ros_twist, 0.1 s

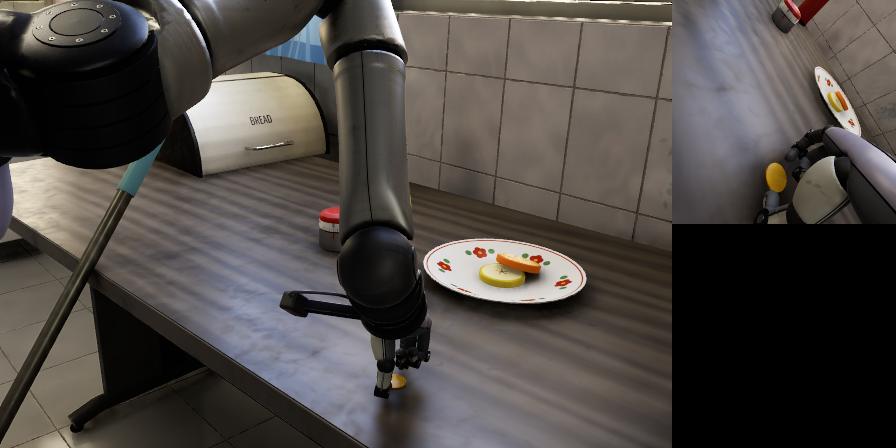R 186 -408 752, 0 -1 -100, 90 -43 0, 24, tips 13 14 90, 13 65 92, 5 36 62, -9 34 55. Camera -427 -320 1156, 94 -4 -34, -4 -100 1

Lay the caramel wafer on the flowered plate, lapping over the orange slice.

twist: {linear: {x: 0.000, y: 0.000, z: 0.000}, angular: {x: 0.00, y: 0.00, z: 0.00}}
gripper: {position: 0.024}
thumb: {thumb_x: 0.000, thumb_y: 0.000, thumb_z: 0.000}
index: {index_x: 0.000, index_y: 0.000, index_z: 0.000}
middle: {middle_x: 0.000, middle_y: 0.000, middle_z: 0.000}
ring: {ring_x: 0.000, ring_y: 0.000, ring_z: 0.000}
